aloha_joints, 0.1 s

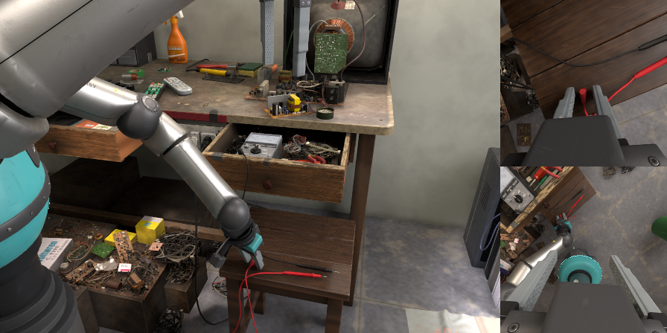R joints 120 5 -104 58 -59 97 -129, 462 12 960, 0 0 -100, 0 -100 0, 80. L joints 61 12 -123 55 50 -49 103, 472 146 439, 34 26 -90, 44 -89 -9, 27. Torso joints 57. Camera 112 -522 1108, 42 78 -47, 88 -48 -2
[1.056, 0.209, -2.140, 0.952, 0.866, -0.859, 1.805, 0.34, 2.097, 0.091, -1.817, 1.011, -1.028, 1.696, -2.252, 1.00, 0.057]

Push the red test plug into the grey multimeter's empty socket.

[1.056, 0.209, -2.140, 0.952, 0.867, -0.858, 1.803, 0.00, 2.097, 0.091, -1.817, 1.011, -1.028, 1.696, -2.252, 1.00, 0.057]
